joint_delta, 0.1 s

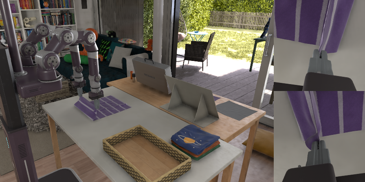R joints -10 45 41 93 0 0 -80, 370 -136 893, 0 0 -100, 100 0 0, 1. L joints -8 41 48 86 1 4 -82, 375 144 892, -1 0 -100, -100 0 1, 2. Torso joints 875. Base. Camera -310 -1432 1602, 58 72 -38, 78 -63 0

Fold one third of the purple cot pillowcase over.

R499496503505500495500501 L499496503505499496501498 B543500500
